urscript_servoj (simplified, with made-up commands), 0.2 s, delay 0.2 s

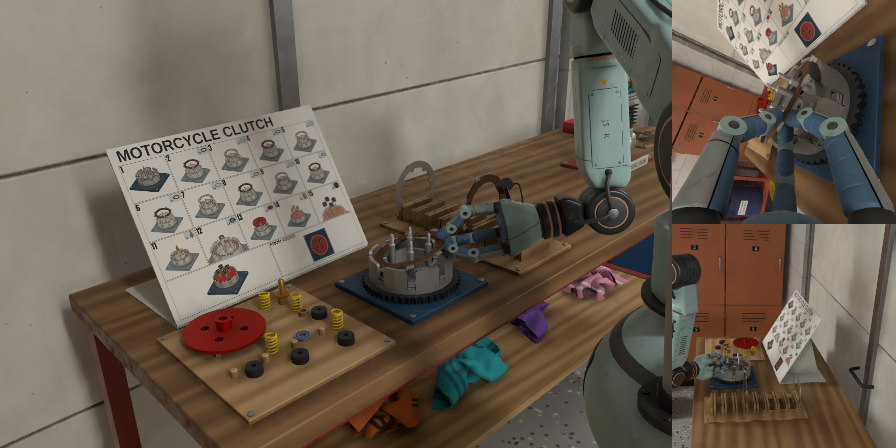R joints 41 54 134 97 83 -11, 390 -38 925, 71 67 -20, -15 -14 -98, 0, tips 0 -9 147, 6 5 145, -5 5 146. Torso joints 306. Base. Camera -214 694 1334, 72 -59 -37, -65 -75 -6
servoj([0.7084, 0.9359, 2.3300, 1.7008, 1.4563, -0.1894])
rq_move(255)
set_thumb([0.000, -0.009, 0.147])
set_index([0.006, 0.005, 0.145])
set_middle([-0.005, 0.005, 0.146])
set_torso([0.306])
set_base([0.000, 0.000, 0.0000])

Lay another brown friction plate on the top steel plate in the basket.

servoj([0.7221, 0.9140, 2.3415, 1.6896, 1.4315, -0.1773])
rq_move(231)
set_thumb([0.000, -0.019, 0.146])
set_index([0.014, 0.009, 0.146])
set_middle([-0.013, 0.009, 0.146])
